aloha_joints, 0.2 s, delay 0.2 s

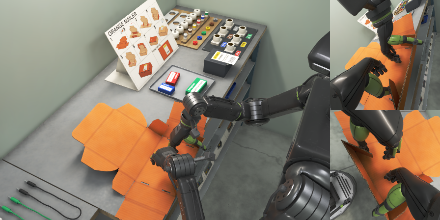R joints 38 13 -43 102 34 -109 22, 415 -56 857, -38 -20 -90, 79 43 -43, 94, tips 16 -15 122, 21 93 127, 4 96 125, -12 94 122, -27 95 107. L joints 23 25 -33 120 34 -76 6, 439 59 879, 11 -9 -99, -74 66 -15, 44, tips 15 -18 125, 21 -77 125, 4 -77 125, -12 -78 122, -28 -80 109. Torso joints 424. Base. Camera 119 696 1797, 34 -66 -67, -89 -46 0
[0.396, 0.432, -0.579, 2.095, 0.586, -1.324, 0.097, 0.46, 0.015, -0.018, 0.125, 0.021, -0.077, 0.125, 0.004, -0.077, 0.125, -0.012, -0.078, 0.122, -0.028, -0.080, 0.109, 0.670, 0.225, -0.742, 1.787, 0.602, -1.899, 0.390, 0.98, 0.016, -0.015, 0.122, 0.021, 0.093, 0.127, 0.004, 0.096, 0.125, -0.012, 0.094, 0.122, -0.027, 0.095, 0.107, 0.424, 0.000, 0.000, 0.000]

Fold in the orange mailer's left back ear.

[0.511, 0.519, -0.462, 2.098, 0.805, -1.385, 0.032, 0.50, 0.015, -0.016, 0.124, 0.021, -0.079, 0.125, 0.004, -0.079, 0.125, -0.012, -0.078, 0.122, -0.028, -0.081, 0.109, 0.664, 0.224, -0.752, 1.762, 0.602, -1.900, 0.384, 0.98, 0.016, -0.010, 0.123, 0.021, 0.099, 0.125, 0.004, 0.098, 0.125, -0.012, 0.094, 0.122, -0.027, 0.095, 0.107, 0.423, 0.000, 0.000, 0.000]
